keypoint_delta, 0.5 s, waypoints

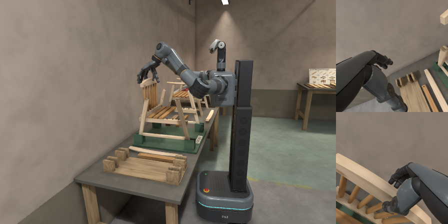R -165 191 1723, -2 100 -3, -95 -1 31, 46, tips 16 15 123, 26 78 125, 6 78 124, -15 77 122. L -129 155 1296, 0 100 0, 99 0 -16, 96, tips 17 13 122, 29 -106 123, 6 -107 125, -18 -107 121. Base. Camera 703, -1 27 96, 100 4 0

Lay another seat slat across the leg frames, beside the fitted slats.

R499463500505501499497501502t500499500i500500500m500500500r500500500 L500500500 B500500500
